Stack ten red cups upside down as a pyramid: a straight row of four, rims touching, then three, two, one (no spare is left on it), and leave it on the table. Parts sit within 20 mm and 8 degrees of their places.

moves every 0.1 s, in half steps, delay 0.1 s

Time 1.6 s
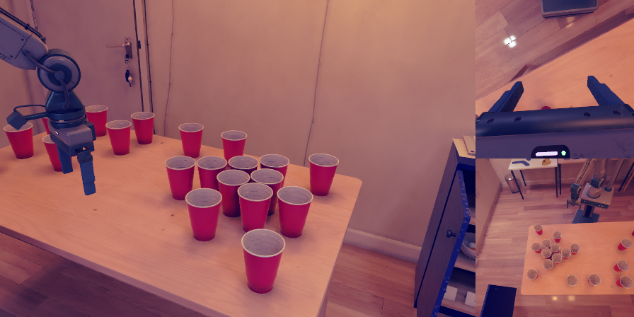C525 R419597423500600500433500574110e352491392

hold
B505500500
B518500500
B535500499
B547500499
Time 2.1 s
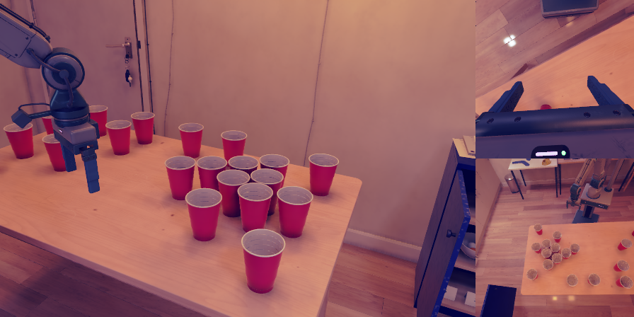C525 R422597426500600500433500574110e354491394

B550500499
B543500499
B530500499
hold
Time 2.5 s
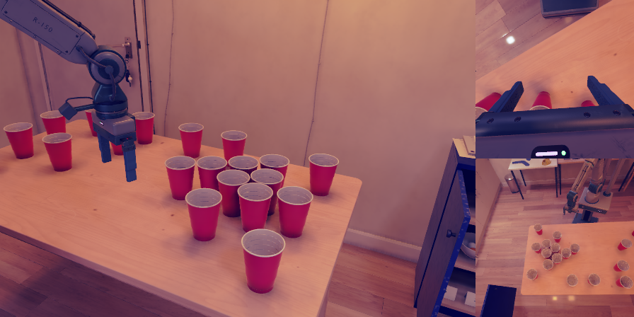C525 R437598439500600499433500574110e369491407

hold
hold
hold
hold
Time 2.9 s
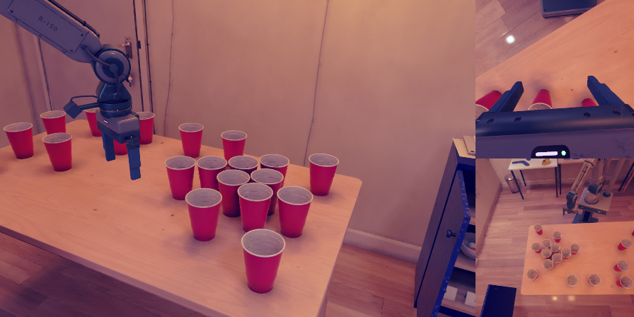C525 R438597439500600500433500574110e371491409

hold
hold
hold
R524504484501494496500
R549510468503484490500
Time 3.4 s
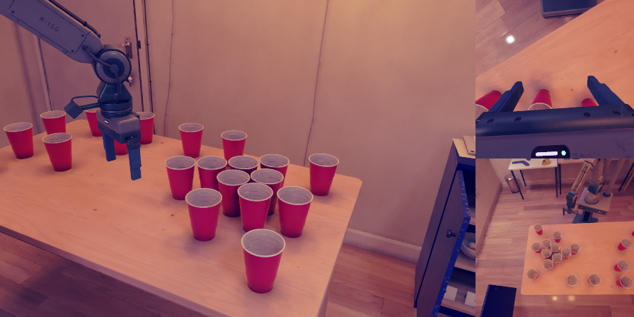C525 R438597440500600500433500574110e371491409

R566516459505460478500
R573518460506436465500
R568516463502424454500
R563516467496424449500
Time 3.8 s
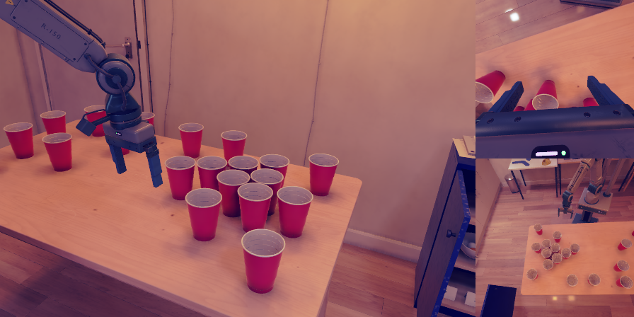C525 R450600432514599505416509553110e374491406

R558514468487426447500
R557514470482428448500
R556516469474430447500
R554516467469434444500
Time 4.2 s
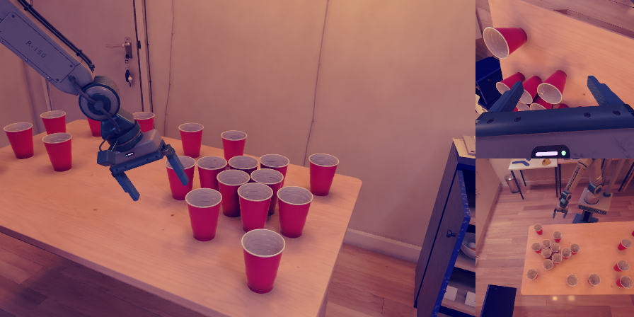C525 R463604426543589514410543502110e376492400

R550514472464438443500
R549514471461444443500
R547514472456448444500e550524522
R547516469450452444500e560532522
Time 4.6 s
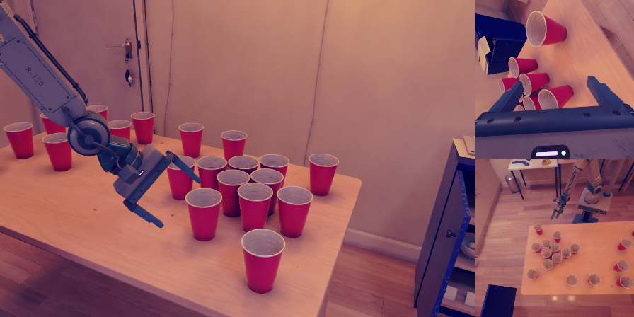C525 R474607419568571519443567452110e383495398

R546516468446458443500e569542524
R544516470444464442500e574552527
R543518471442468442500e580562529
R546522474437472444500e586574531
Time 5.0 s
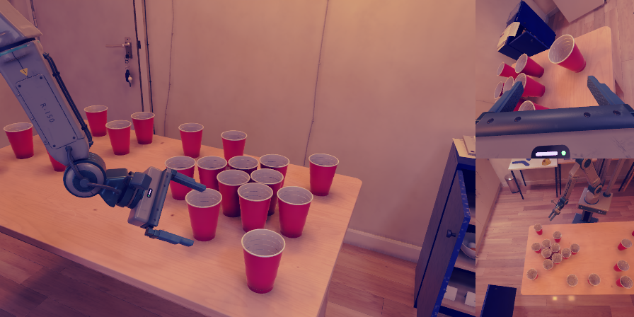C525 R484611412586547521490555417110e397503403

R552532473436480443500e596596545
R558540476440486447500e594618575
R551542486460492463500e569608577
R538534496482496482500e540580561
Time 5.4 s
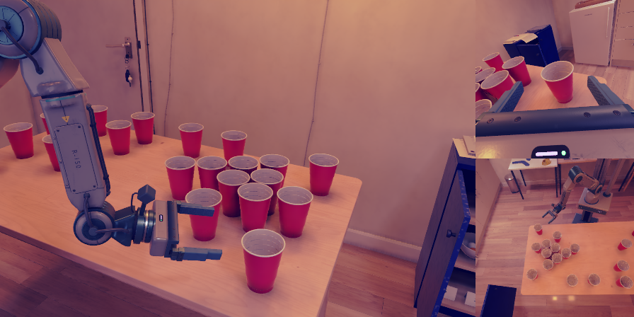C525 R495617406596520521519510402110e415522413

R521520497495500493500
hold
hold
hold
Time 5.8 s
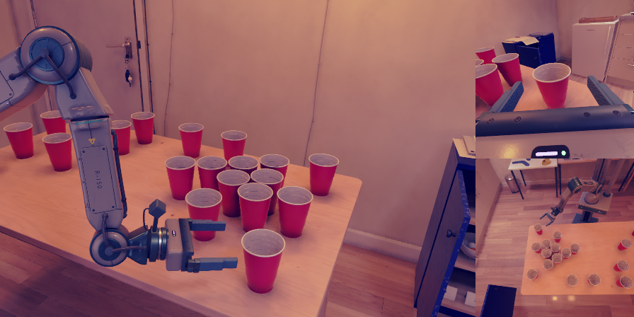C525 R500622406597514522522500402110e421533421

R519518508e508528528
R541536517e517552538
R557552522e522570542
R563554519e520574538
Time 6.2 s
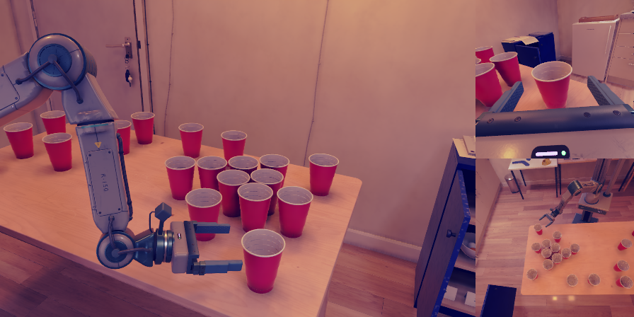C525 R504626408597514522522500402110e423538425

R560552519
R555546518
R542534509
R530524508500502500488
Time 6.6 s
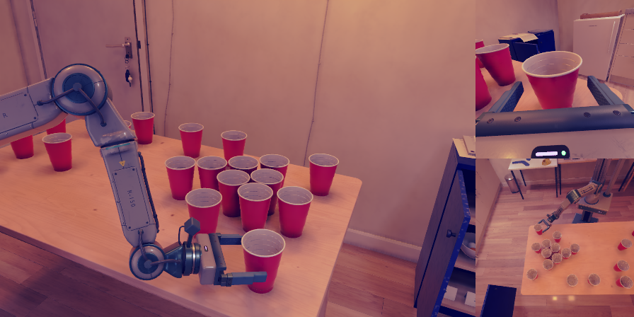C525 R517636412597514521522500402110e427552430

R519514503
R510508501500500500474
hold
R500500500
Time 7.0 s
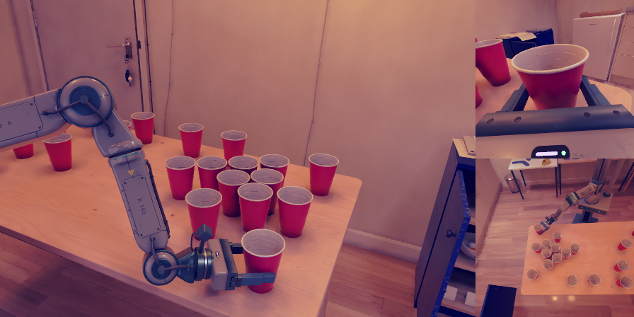C525 R521640413597514521521500402077e428557430

hold
R500498500
R497486500503498500500
R497470500513494500500
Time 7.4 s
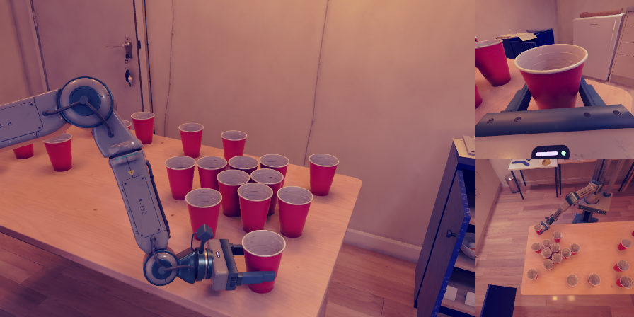C525 R521640413597514521521500402074e428557430

R497460500543488505500
R497460503575482511500e513466417
R500464500589480518500
R504470498590480524500
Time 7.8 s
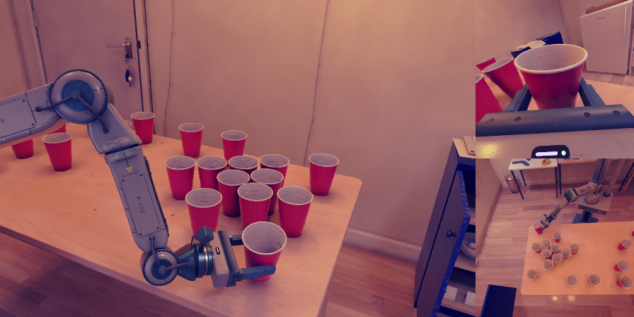C525 R521633413594510532528529408073e429551421

R508478497587480530500
R508480494585480533500
R508482488584480537500
R508484488583478542500
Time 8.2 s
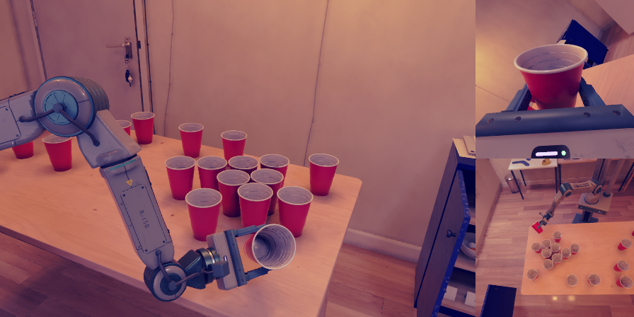C525 R522628412588502548526582449073e432549403

R506486487581476543500
R505486485579476546500
R503488481576476549500
R503492481574474552500
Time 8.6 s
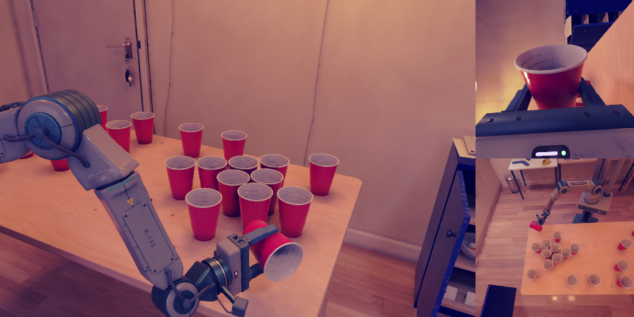C525 R523625409579496561499600508073e432552388

R500500482571474555500
R500502482568474558500
R497510485566474561500
R498514487563472562500
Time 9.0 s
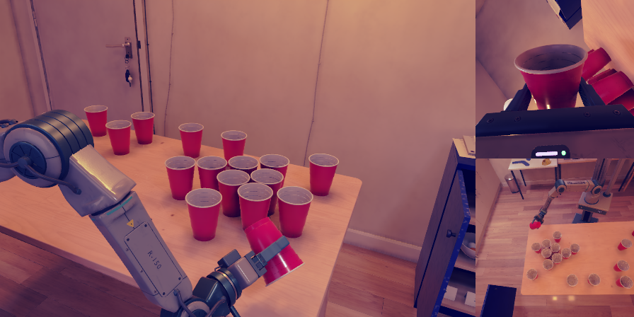C525 R524624405570491571458574552073e432558377

R497524492563472564500
R497528495560474565500
R495532496544482550500
R498528496525490532500
